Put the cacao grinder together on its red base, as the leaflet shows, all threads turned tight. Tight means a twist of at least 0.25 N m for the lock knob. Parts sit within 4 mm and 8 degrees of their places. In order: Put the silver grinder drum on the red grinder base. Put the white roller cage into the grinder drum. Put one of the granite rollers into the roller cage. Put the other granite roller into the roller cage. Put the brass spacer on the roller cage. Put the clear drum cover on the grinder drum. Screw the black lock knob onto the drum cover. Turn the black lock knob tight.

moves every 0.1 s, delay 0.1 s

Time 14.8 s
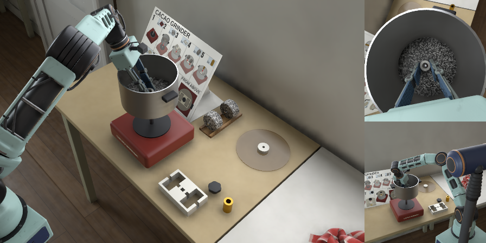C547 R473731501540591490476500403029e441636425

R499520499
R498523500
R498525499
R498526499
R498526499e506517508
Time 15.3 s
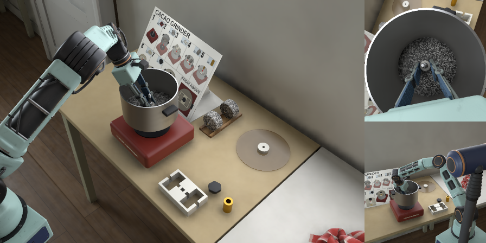C547 R473747501541591490476500403029e443642429

R498522499e506516507
R498516499e503511506
R498509499e500507506
R498505500e499504504
R498500499e500502502
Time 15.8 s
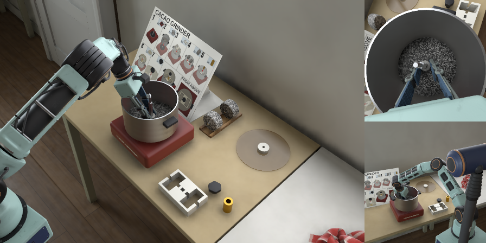C547 R473760501540591490476500403029e445650433

Re499500501
hold
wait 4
R499499499500501500515
hold
R499499499500500500500
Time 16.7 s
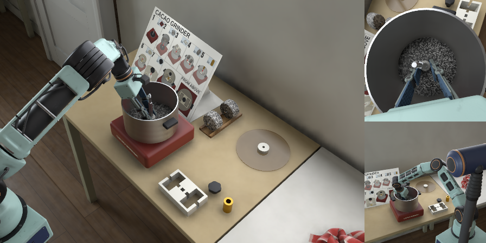C547 R473761501541591490475500403029e445651433

hold
hold
hold
hold
hold
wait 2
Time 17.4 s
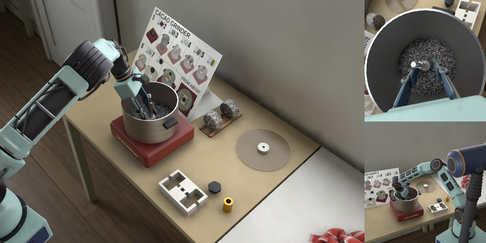C547 R473760501541591490475500403044e445651433

R501501501
hold
hold
hold
R500493500
R500484500
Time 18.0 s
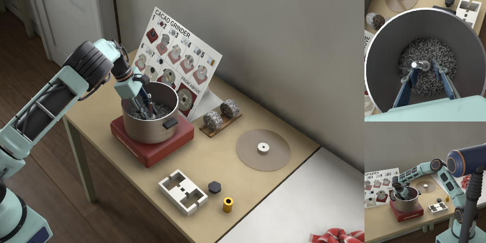C547 R473761501541591490475500403044e445651433

R500471500
R500461500
R500453500
R501449498500501500506
R503450493500502500500
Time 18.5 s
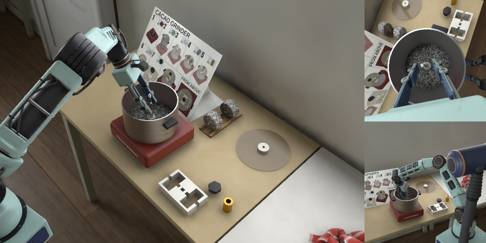C547 R473744501541591490476501403044e443642429

R507456485500504501523e498479480
R515476470500508502500e506484476
R521498458500512502528e510489474
R523512453500513503500
R522517454500513503523
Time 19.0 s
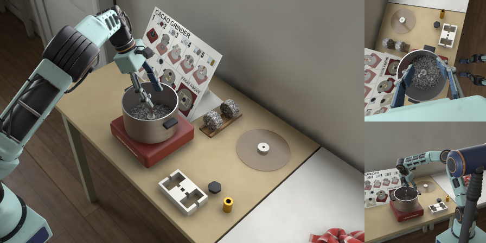C547 R479727489537592487464501407076e443631417

R521520454501513502500
R521522456501512502515
R518528460500511502500
R516536465500510502503e517512487
R515540468501509502500
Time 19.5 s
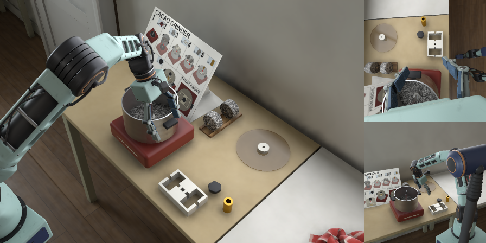C547 R490739464530593481444501417104e449629405

R515541468501509501500
R515540469501508501500
R514540470501508501504
R513538471501508501500
R511533475501507501500e514518491
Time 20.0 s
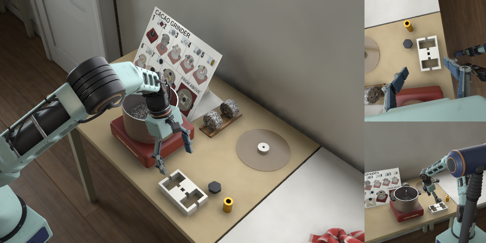C547 R498761447524595478431500427112e458638400

R509524482501505501500e511514491
R506515488e507509495
R502506495500501500500
R500501498
R500500500
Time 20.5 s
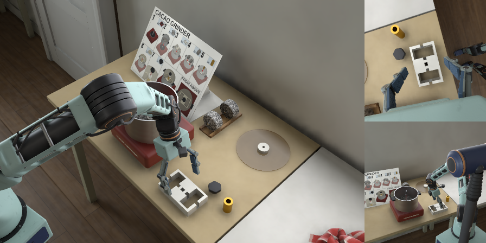C547 R502773438520595477426500433111e463645397

hold
hold
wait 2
R500506500
R500513499500500500495
R500521499
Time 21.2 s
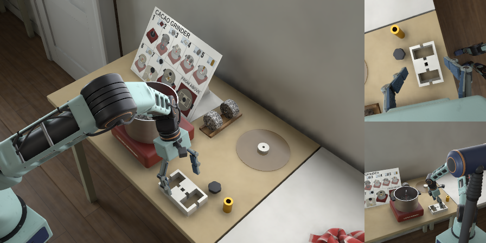C547 R502774438520595477426500433111e463645397

R500525500500500500492
R500522500
R500515500
R499508500
hold
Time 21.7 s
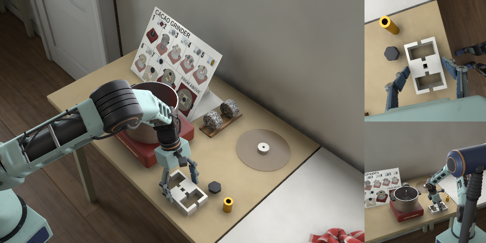C547 R502785438520595477425499433101e466652401

hold
R500499500500500500460
R500499500500500500460
R500500500500500500460
R500500500500500500460
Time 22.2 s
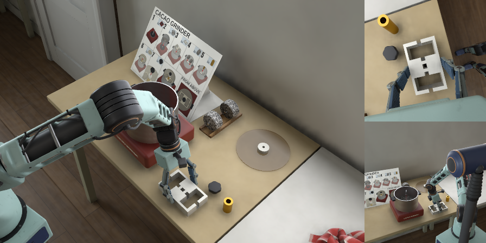C547 R502785438520595477425500433090e466653401

R500500500500500500490
R500500500500500500490
R500500500500500500490
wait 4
R500493500
R500484501500502500500e498491494
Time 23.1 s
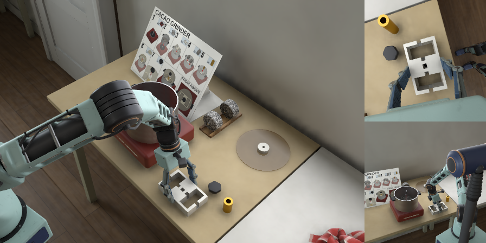C547 R502785438520595477425500433089e465652401

R499470504500506500500e495485493
R497460507500510500500e491480496
R495459510500514500500e490481500
R494462512500518500500e491486504
R495465513499519500500e492490506
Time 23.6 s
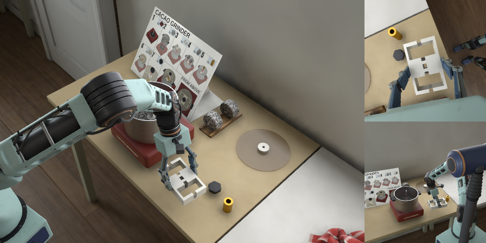C547 R501769441517595475417500445089e462644399

R495466512499519500500
R494466513500519500500
R494467513500518500500
R494467513499519499500
R494468512499519499500
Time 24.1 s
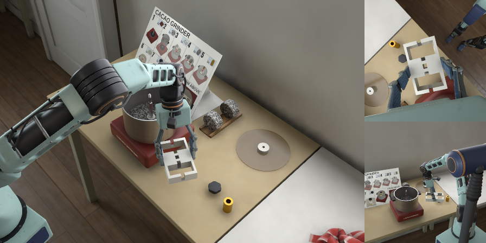C547 R498751448506595470402500478089e458639402

R494470513500519500500
R495472513500519500500
R495475513500519500500
R494480513500518500500e499503506
R494485512500518500500e501505507
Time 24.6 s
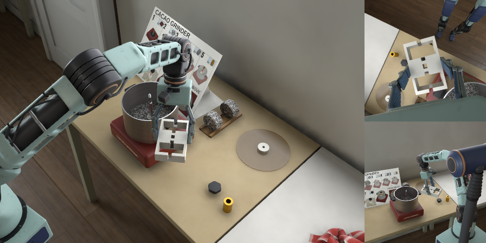C547 R495735455495595470401500515089e454637407

R494490513499519500500e500506508
R494492513500519500500
R494494513500519500500
R494494513500519500500
R494495513500519500500
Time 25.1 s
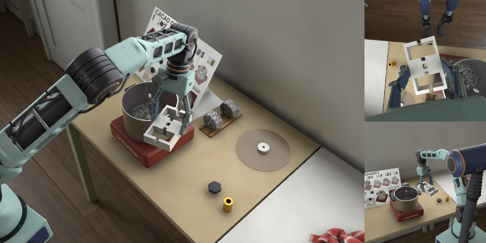C547 R491729462485595473413500548089e454640411

R494496513500518500500
R494496512500519500500
R494496512500519500500
R494496513500518500500
R494496513500518499500
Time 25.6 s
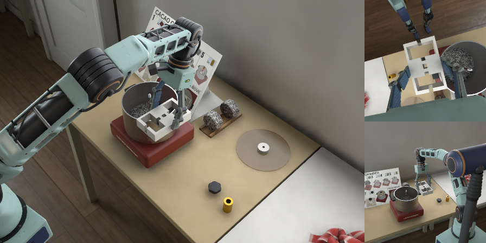C547 R488727469476595480436499577089e454642414

R494496513500519499500
R494495513500519500500
R494495513500519500500
R494496513500518500500e500499499
R494496513500518500500e500499498
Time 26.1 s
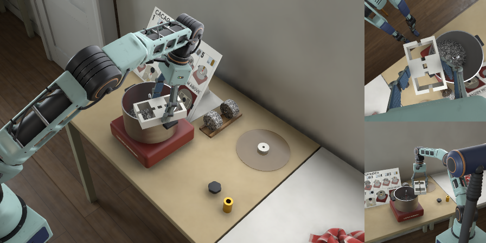C547 R485726476471595490467500594089e453641415

R495496513500519500500
R495495513500519500500
R494495513500518500500
R494496513500519500500
R494498512500519500500
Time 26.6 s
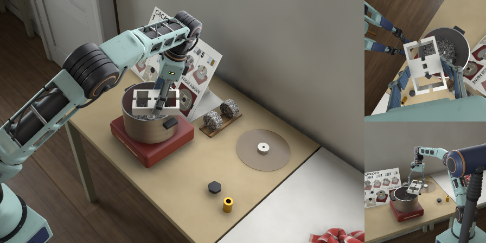C547 R482724483469595501502500600089e452639414

R495498513500519500500
R495498513501518500500
R494499513500518499500
R495499512500519499500
R494499513500519500500
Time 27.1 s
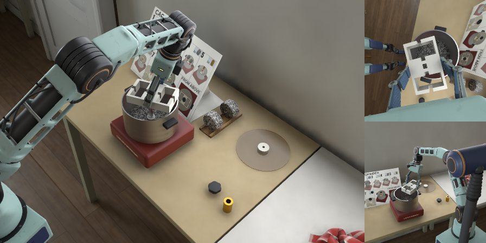C547 R479723490471595512537500593089e448635414

R495500512500519500500
R495500513500518500500
R495500511500517500500e494493499
R496501510500516500500e495493499
R497502507500511500500e495495500
